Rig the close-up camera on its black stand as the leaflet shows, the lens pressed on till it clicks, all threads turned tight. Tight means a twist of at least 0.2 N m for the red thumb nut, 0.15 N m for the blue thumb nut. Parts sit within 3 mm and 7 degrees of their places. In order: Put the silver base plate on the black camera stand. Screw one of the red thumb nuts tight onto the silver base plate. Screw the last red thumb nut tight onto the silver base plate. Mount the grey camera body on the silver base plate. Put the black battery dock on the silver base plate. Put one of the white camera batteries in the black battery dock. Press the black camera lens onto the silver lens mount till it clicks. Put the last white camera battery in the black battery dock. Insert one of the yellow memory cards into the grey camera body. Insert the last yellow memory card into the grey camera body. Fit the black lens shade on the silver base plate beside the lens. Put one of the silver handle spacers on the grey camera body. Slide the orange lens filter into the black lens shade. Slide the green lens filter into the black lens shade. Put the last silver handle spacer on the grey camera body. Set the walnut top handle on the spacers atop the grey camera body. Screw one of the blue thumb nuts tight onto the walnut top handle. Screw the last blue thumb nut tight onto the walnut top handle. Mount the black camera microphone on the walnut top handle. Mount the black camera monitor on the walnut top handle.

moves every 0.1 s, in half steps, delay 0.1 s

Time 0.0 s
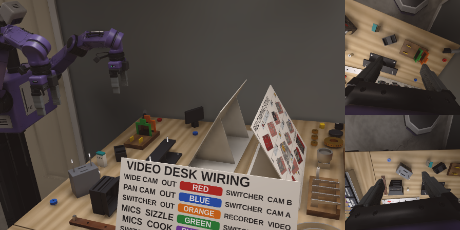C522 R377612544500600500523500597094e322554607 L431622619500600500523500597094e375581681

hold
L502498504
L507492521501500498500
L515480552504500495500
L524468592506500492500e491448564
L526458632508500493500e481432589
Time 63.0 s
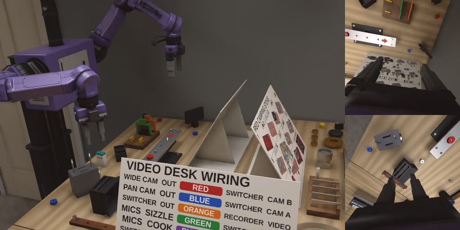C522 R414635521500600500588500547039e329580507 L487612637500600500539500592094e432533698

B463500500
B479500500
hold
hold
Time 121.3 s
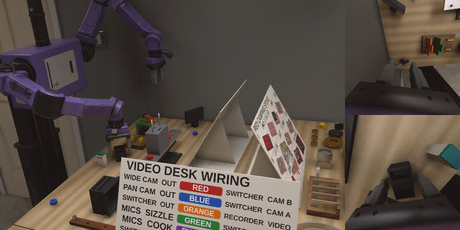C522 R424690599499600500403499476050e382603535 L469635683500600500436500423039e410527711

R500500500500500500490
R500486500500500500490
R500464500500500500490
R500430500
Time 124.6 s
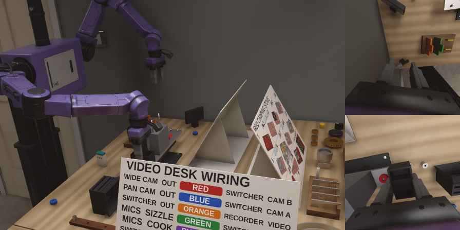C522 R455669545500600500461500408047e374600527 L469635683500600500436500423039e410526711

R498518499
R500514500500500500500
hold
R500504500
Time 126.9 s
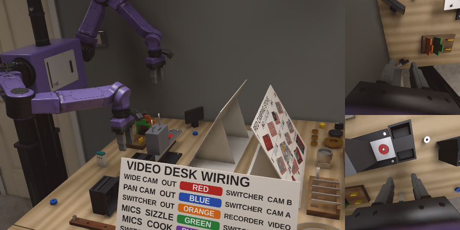C522 R434663561501600499456500410044e362596518 L469635683500600500436500423039e410527711

R396516579500510503500
R397518577500508503500
R399518574502508501500e483506492
R413524566502508501500e491512495
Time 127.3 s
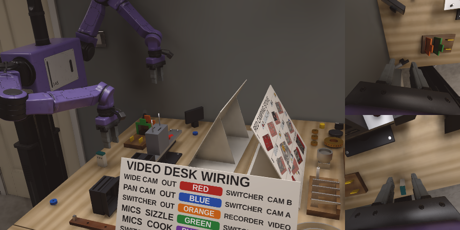C522 R417665574501600499451499413044e358596517 L469635683500600500436500423039e411526711

R427530555e496520499
R456538534
R476542517
R492532507
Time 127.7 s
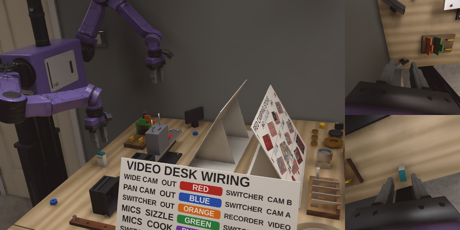C522 R407669582501600499449500414044e357598517 L469635683500600500436500423039e410527711

R499518502
hold
hold
hold
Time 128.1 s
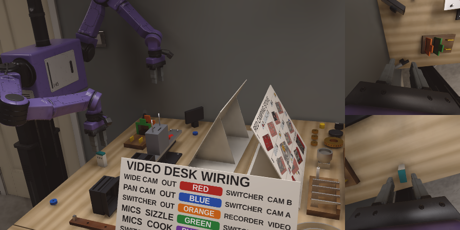C522 R406674583500600499449500414044e358600517 L469635683500600500436500423039e410527711

hold
R499518502502502501500
R497536500
R496550502
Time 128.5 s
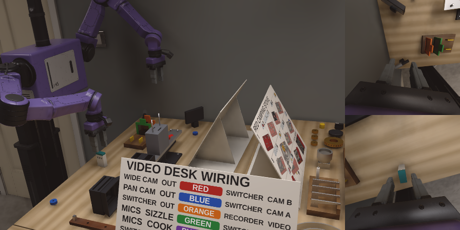C522 R406676583500600500448500415044e358601517 L469635683500600500436500423039e410527711

R497550500e499526504
R499540502e499528507
R500530500e498520503
hold
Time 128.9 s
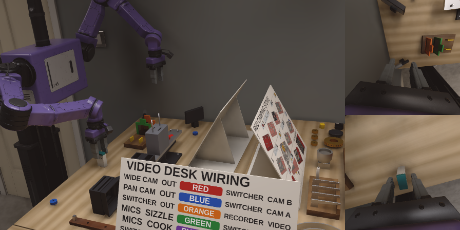C522 R406683583499600500448500415044e358605518 L469635683500600500436500423039e410527711

R500508500
hold
hold
hold
R500500500500500500460
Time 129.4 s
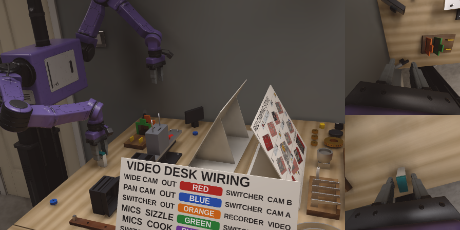C522 R406684583500600500448500415044e358606518 L469635683500600500436500423039e410527711

R500500500500500500460
R500500500500500500474
hold
R500496500
R500476500
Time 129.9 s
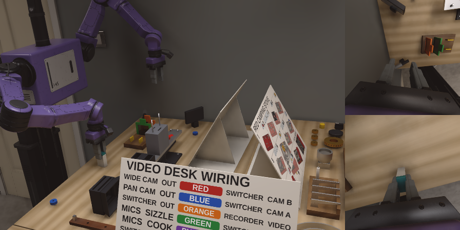C522 R406684583500600500448500415020e358606518 L469635683500600500436500423039e410527711

R501452498500502500500
R512422491500512500500
R526406480500524500500e494450488
R549408462500546500500e495456491
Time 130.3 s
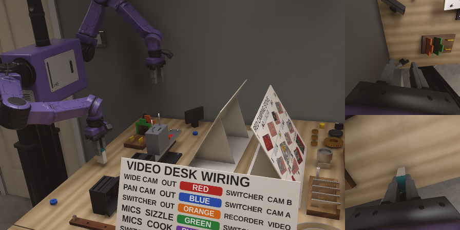C522 R406678583500600500447500415020e358602517 L469635683500600500436500423039e410527711

R569424444500564500500
R583440433499576502500
R588450429500580500500
R590452430500582500500
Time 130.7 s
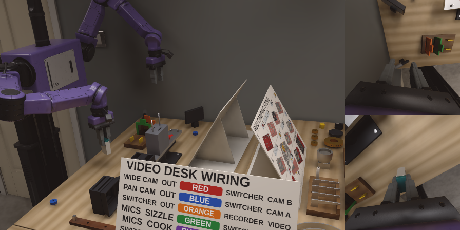C522 R417664574500600500419500441020e358593516 L469635683500600500436500423039e410527711

R590454430500582500500e521474509
R590454430500582500500e527478514
R588454429498582499500
R588454429498580499500
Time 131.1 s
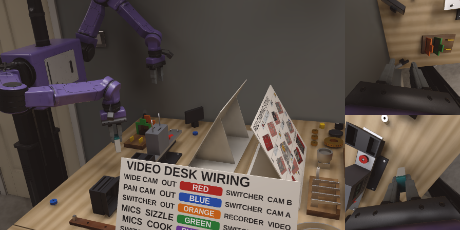C522 R430657563499600501402500478020e361590518 L469635683500600500436500423039e410527711

R586458432498578499500
R575472439498568499500e536484523
R561490451498556499500
R539514469498536499500
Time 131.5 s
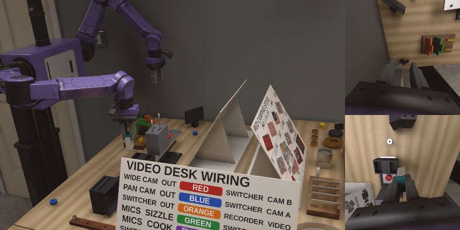C522 R446650551500600500404500527020e368585522 L469635683500600500436500423039e410527711

R518532486
R504530495
hold
hold
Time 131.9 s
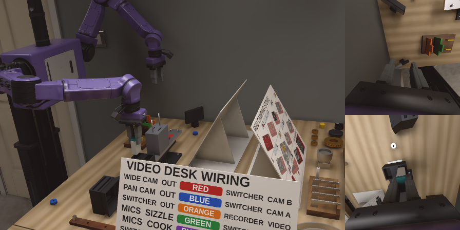C522 R450654548500600500408500539020e370587523 L469635683500600500436500423039e410527711

R499500502
hold
hold
R499508502502500501500
R499516502502498501500
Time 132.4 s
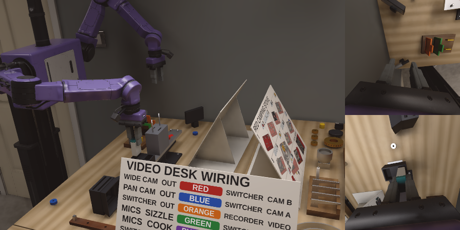C522 R449654548500600500408500538020e370587523 L469635683500600500436500423039e410527711

R499522502
R499520502
hold
R500506500
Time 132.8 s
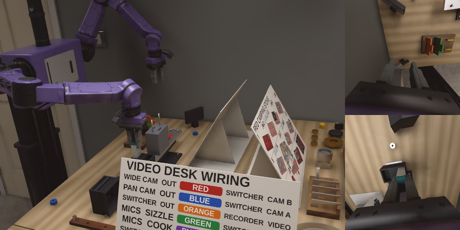C522 R449657548499600501407499538020e370588523 L469635683500600500436500423039e410527711

hold
R500500500
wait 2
R499508502
R499518502
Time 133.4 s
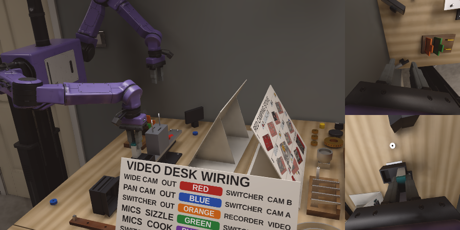C522 R449658548500600501407499538020e371588523 L469635683500600500436500423039e410527711

R497526500e504516501
R498524499e502516501
R498518499e500512500
Re500504500
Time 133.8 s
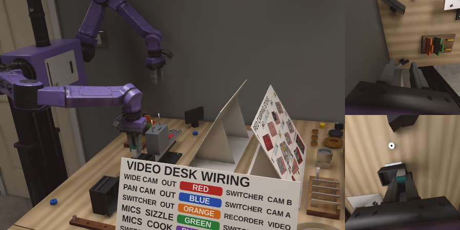C522 R449662548499600500407499538020e371590524 L469635683500600500436500423039e410527711

hold
hold
hold
R500502500500500503517
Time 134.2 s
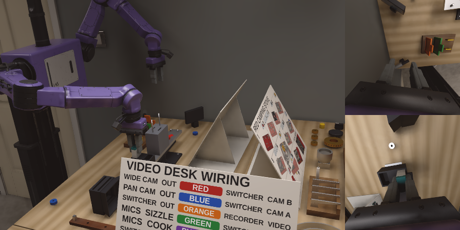C522 R449662548500600500407500538020e371591523 L469635683500600500436500423039e410527711

hold
hold
hold
R500496500
R500482500
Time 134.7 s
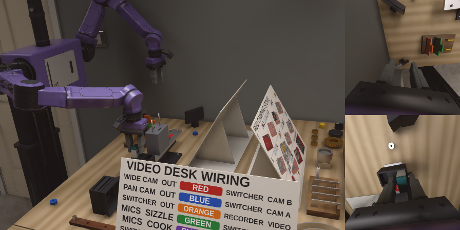C522 R449662548499600501407499538037e371591524 L469635683500600500436500423039e410527711

R500462500
R498436499e494476495
R497420500
R500416500
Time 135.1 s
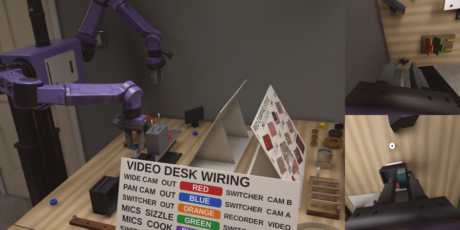C522 R449656548499600500407499538037e370587523 L469635683500600500436500423039e410526711

R500426500500500500500
R500450500
hold
hold
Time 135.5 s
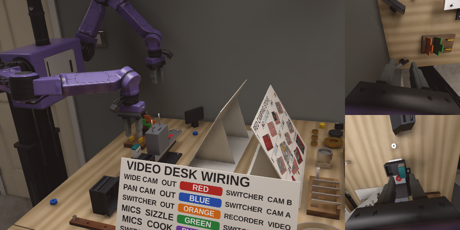C522 R449644548499600500407499538037e370582523 L469635683500600500436500423039e411526711

hold
hold
B503500500
B513500500
B528500500
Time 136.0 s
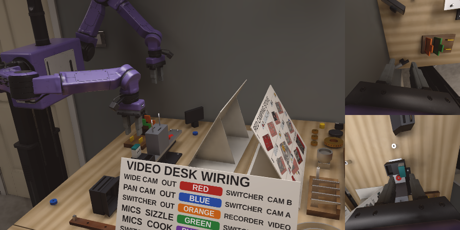C522 R449644548499600500407499538037e370582523 L469635683500600500436500423039e411526711

B542500500
B553500500
B561500500
B565500500
